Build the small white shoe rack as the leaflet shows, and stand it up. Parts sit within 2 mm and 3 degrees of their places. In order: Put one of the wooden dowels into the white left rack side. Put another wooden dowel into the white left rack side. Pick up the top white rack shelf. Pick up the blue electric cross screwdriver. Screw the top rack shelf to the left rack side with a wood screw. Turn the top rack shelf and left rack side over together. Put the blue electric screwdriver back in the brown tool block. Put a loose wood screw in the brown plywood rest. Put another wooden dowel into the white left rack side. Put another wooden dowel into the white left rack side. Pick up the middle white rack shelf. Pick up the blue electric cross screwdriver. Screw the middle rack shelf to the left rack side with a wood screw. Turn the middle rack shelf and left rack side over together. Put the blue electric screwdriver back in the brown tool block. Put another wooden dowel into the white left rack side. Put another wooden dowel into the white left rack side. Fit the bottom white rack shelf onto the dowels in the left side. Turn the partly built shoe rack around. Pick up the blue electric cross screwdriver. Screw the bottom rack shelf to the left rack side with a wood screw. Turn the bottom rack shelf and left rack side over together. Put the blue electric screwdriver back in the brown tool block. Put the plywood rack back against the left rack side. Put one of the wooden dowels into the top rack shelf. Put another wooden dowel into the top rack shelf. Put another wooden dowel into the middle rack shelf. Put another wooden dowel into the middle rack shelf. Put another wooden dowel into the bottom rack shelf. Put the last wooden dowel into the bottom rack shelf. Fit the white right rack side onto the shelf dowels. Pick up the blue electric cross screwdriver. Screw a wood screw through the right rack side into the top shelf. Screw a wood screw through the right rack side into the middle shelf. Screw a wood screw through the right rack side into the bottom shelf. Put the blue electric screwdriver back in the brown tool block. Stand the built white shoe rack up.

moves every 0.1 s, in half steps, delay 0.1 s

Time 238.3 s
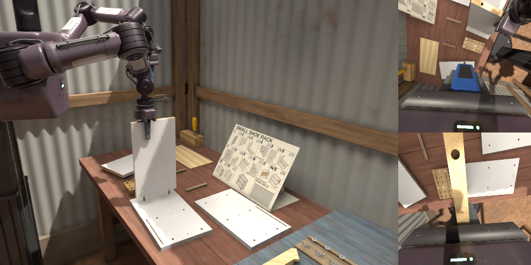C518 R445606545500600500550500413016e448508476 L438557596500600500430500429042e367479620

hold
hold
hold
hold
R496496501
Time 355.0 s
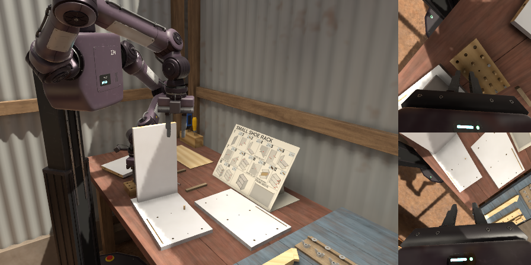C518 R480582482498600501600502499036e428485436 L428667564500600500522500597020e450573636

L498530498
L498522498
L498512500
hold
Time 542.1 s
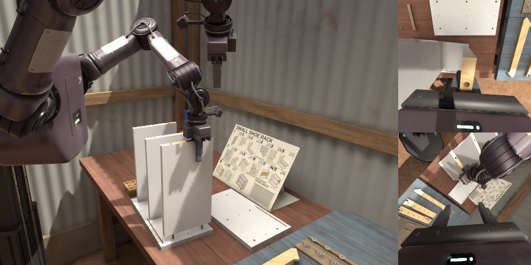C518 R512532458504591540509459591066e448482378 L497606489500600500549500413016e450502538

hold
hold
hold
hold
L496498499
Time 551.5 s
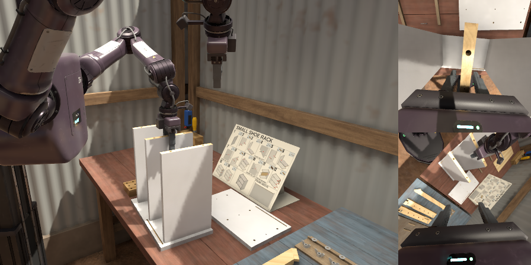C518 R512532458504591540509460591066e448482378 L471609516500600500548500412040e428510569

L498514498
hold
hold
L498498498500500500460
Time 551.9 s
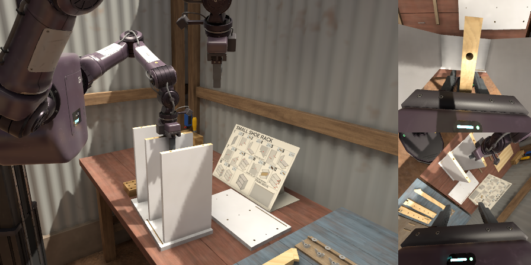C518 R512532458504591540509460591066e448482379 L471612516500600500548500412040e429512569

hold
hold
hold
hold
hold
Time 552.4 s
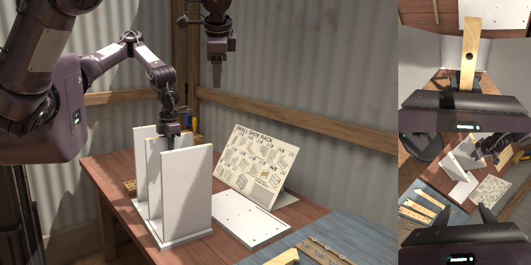C518 R512532458504591540509460591066e448482379 L471612516500600500548500412016e429512569

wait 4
L498480498
L498464498
L500446498
L499436494
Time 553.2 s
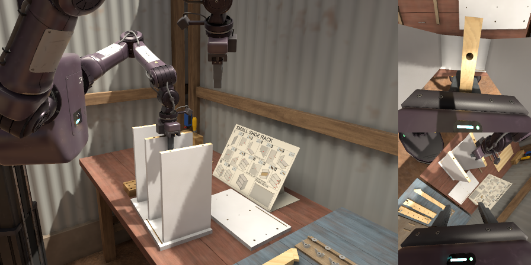C518 R512533458504591540509460591066e448482379 L471611517499600500548500412016e428511570

L497426492
L497438492
L497462496
hold
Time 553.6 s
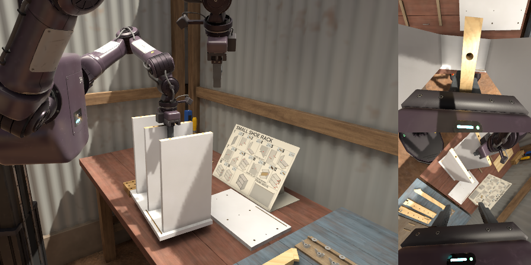C518 R511532458504591540509459591066e448482378 L471600516499600500548500412016e425508570

L500484500
hold
hold
hold
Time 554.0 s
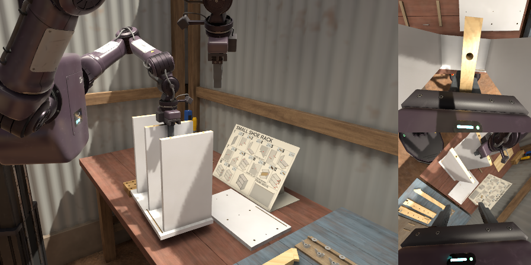C518 R512532458504592540509460591066e448482378 L471600517500600500548500412016e425508570

L495480493
L495480493
hold
hold
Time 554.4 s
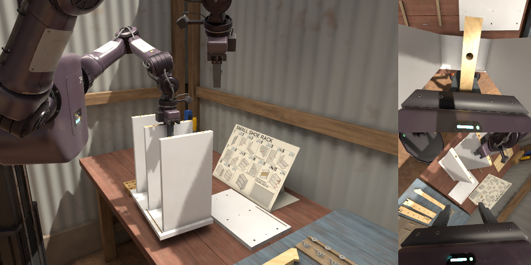C518 R512532458504591540509460591066e448482378 L471600516500600500548500412016e425508570

L497482496
hold
hold
hold
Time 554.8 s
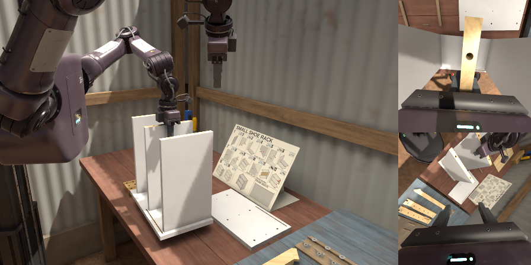C518 R512532458504592540509460591066e448482378 L471600516500600500548500412016e425508570

L496482488500514500500
L500482482500528500500
L501480478500536500500e517486479
L503480475500534498500e515486480
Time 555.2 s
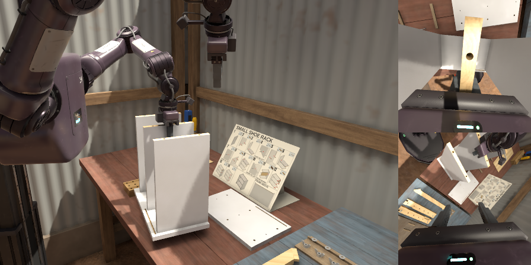C518 R512532458504592540509460591066e448482378 L471600513499600500530500405016e427507568

L503480475500532498500e515488480
L501482478500532498500e515488478
L499482478500534500500e515486478
L499482478502534500500e517488477
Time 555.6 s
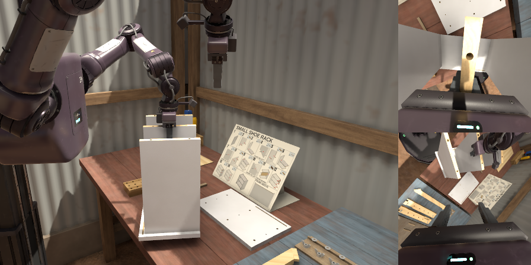C518 R512532458504591540509460591066e448482378 L472600509500600499507499400016e429505566

L499480478500534500500e513488478
L499480478500534498500e511488478
L499480478500534498500e511488478
L499480478500534498500e513488476
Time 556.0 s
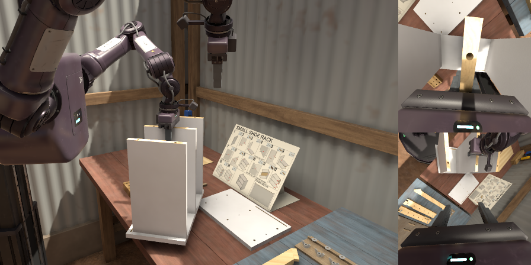C518 R512532458504591540509460591066e448482378 L473600505500600500478500402016e432503562

L499482480500536500500e511488478
L499482480500536500500e513490476
L499482480500534498500e511490476
L501480480500532498500e511490476
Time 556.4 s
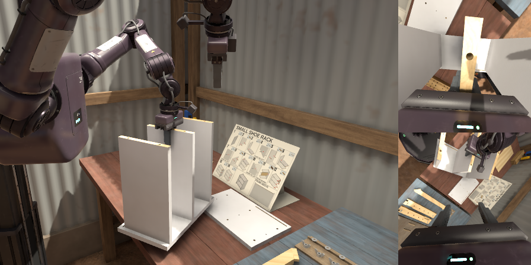C518 R512532458504591540509460591066e448482378 L473600501499600500451499413016e435502559

L499480480500534498500e509490477
L497480480500536500500e509490479
L498480482500536500500e509490479
L500482482500534498500e507490479
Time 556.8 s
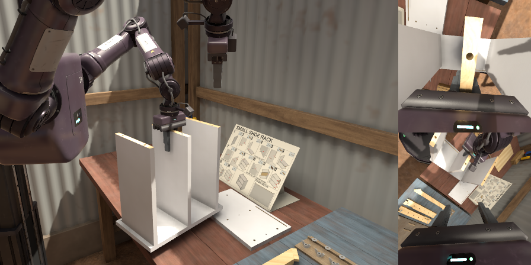C518 R512532458504591540509460591066e448482378 L474600496499600500425499434016e437500554

L500482482500532498500e505488479
L500480482500534498500e505488477
L500480482500536498500e507490477
L500482482500534498500e507492479
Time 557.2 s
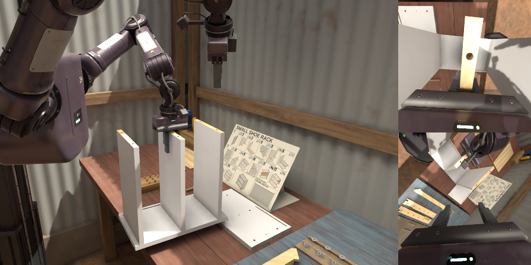C518 R512532458504591540509460591066e448482378 L474600493499600500411499455016e438498551

L500482484500534498500e505490477
L500480484500534500500e505490477
L500480484500534500500e505490477
L500480484500534498500e503490479
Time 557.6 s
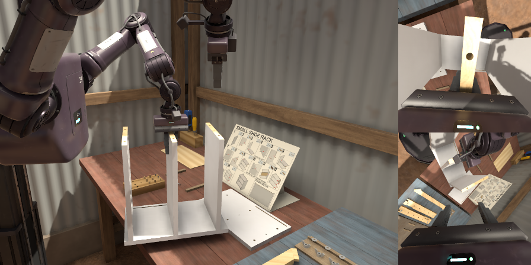C518 R512532458504591540509460591066e448482378 L475600490499600500402499482016e440497548

L500482484499534496500e503492479
L500480484500534498500e503490477
L500480484500534500500e503490477
L500482486500536500500e503490475
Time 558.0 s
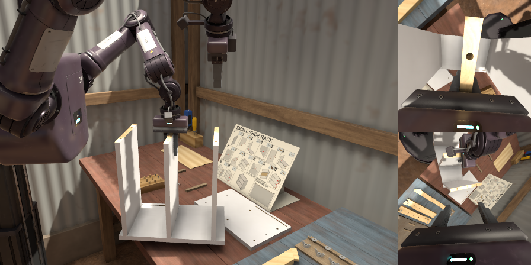C518 R512532458504591540509460591066e448482378 L476600486499600500401499514016e441495543

L500482486500534498500e503492477
L502480486499534496500e501492480
L502480486500534498500e501490478
L500482486498534498500e501492478
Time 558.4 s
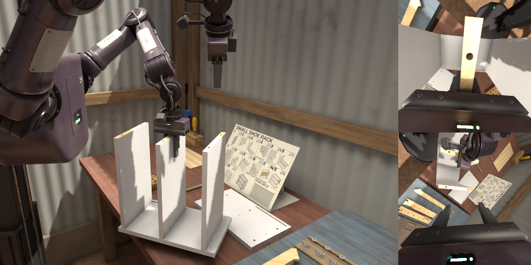C518 R512532458504591540509460591066e448482378 L477600483500600501409500542016e442493539

L500482486498534500500e501492478
L502480486500534500500e503492475
L502480486500534498500e501492476
L502480486499534496500e499492478
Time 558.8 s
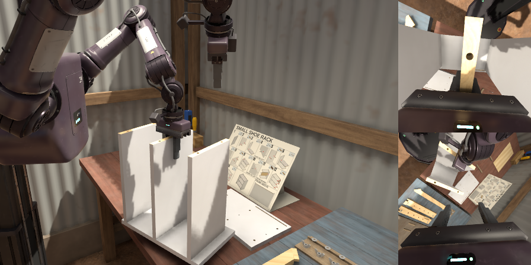C518 R512532458504591540509460591066e448482378 L478600480499600501425499566016e443491535

L502480488497530496500e499494480
L501482490498524498500e500496482
L499494494500514500500e505502481
L496506499500508500500
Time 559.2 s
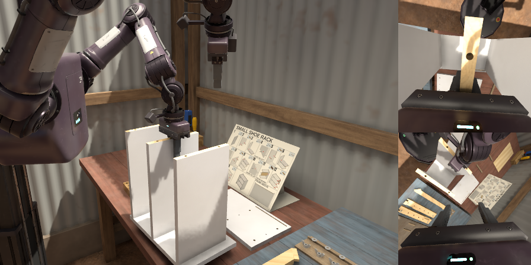C518 R512532458504591540509459591066e448482378 L479601478500600500440500580016e443491532

L496514501
L498516498
L496514501
L496506501
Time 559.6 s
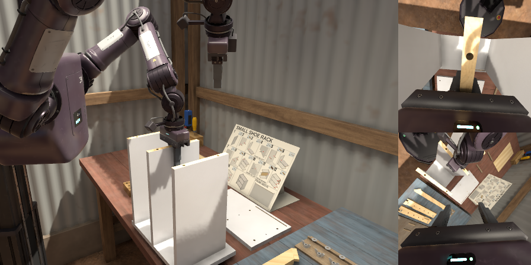C518 R512532458504591540509459591066e448482378 L479609478501600499441501581016e447495532

L496500499
L496496499
hold
hold
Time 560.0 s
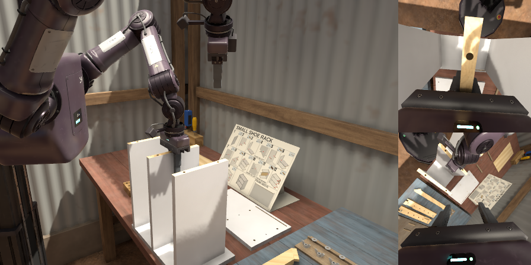C518 R512532458504591540509459591066e448482378 L479612478500600500441500581016e448496531

L496484501500500500500
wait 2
L495488497
L495508495500504500524e508504485
hold
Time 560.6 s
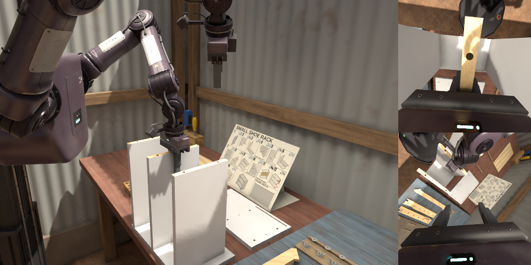C518 R512532458504591540509460591066e448482378 L479612477500600500441500581016e449496530

hold
hold
hold
hold
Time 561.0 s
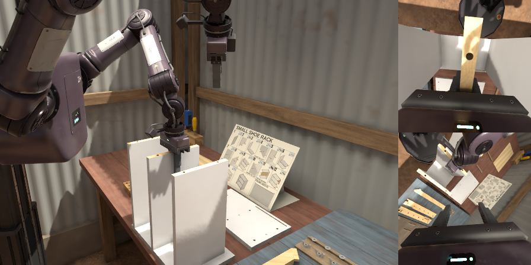C518 R512532458504591540509460591066e448482378 L479612477500600500441500581016e449496529

hold
hold
L494506499
hold
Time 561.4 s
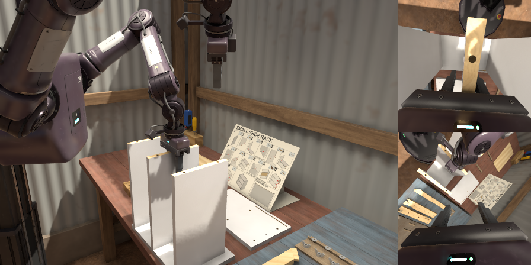C518 R512532457504591540509459591066e448482378 L479613476500600500442500582040e449496529

L494494503
L494466503
L496438503
L496426503
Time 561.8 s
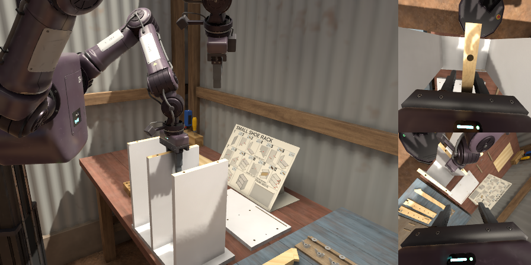C518 R512532458504591540509459591066e448482378 L479608477500600500443500582040e448495530

L498424500
L500424500500498500500
L502422500500496500500
L502412502
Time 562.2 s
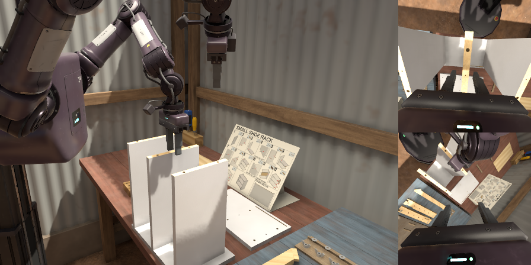C518 R512532458504591540509459591066e448482378 L479592477501600500442500581040e440487533

L498408500
L496440501
hold
L498498500
